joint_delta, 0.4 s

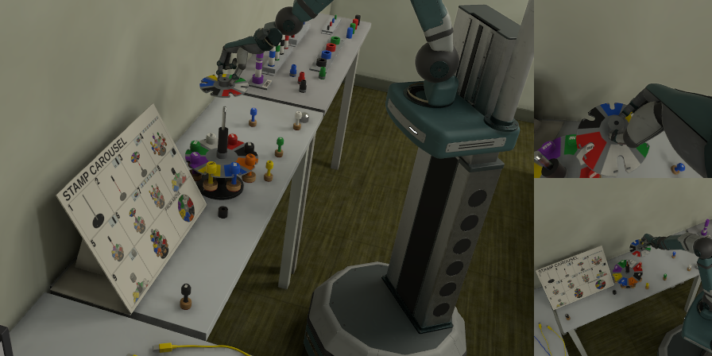R joints 24 19 120 -6 43, 592 -196 276, 42 27 -87, 55 -84 0, 14, tips 15 25 125, 15 63 126, 7 44 63. Torso joints 702. Base. Camera 1073 1408 1071, -31 -77 -55, -95 31 9

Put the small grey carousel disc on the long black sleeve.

R402474494532501486t501511497i502488497m500500500 B500500500
